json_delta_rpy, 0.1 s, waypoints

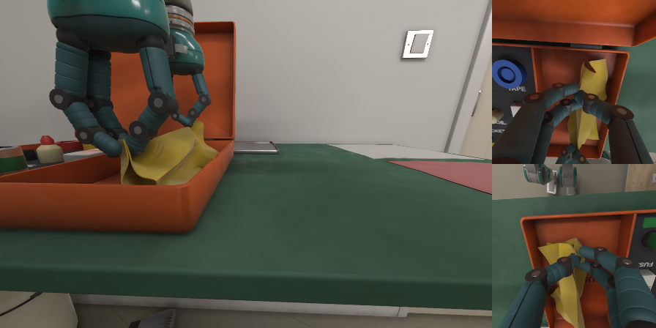R 333 164 963, 0 0 -100, -16 99 0, 0, tips 0 1 143, 12 15 143, -12 12 147. L 500 208 987, 0 0 -100, 17 -99 0, 0, tips 0 8 142, 12 -1 144, -12 8 143. Base. Head 12 14. Camera 190 19 983, 95 19 -25, 20 -98 0

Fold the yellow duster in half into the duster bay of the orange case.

{"right": {"position": {"x": -5.4, "y": 27.0, "z": -22.6}, "rotation": {"roll": 0.5, "pitch": 0.0, "yaw": 0.2}, "thumb": {"thumb_x": 0.0, "thumb_y": 20.3, "thumb_z": -13.7}, "index": {"index_x": 0.0, "index_y": -7.4, "index_z": -2.9}, "middle": {"middle_x": 0.0, "middle_y": -22.1, "middle_z": -10.3}}, "left": {"position": {"x": -6.2, "y": 32.2, "z": -25.7}, "rotation": {"roll": 0.1, "pitch": 0.5, "yaw": 0.0}, "thumb": {"thumb_x": 0.0, "thumb_y": -16.1, "thumb_z": -8.8}, "index": {"index_x": 0.0, "index_y": 12.4, "index_z": -6.3}, "middle": {"middle_x": 0.0, "middle_y": 11.6, "middle_z": -7.6}}, "base": {"forward": 0.0, "left": 0.1, "turn_left": 0.0}, "head": {"pan": -0.4, "tilt": 0.1}}
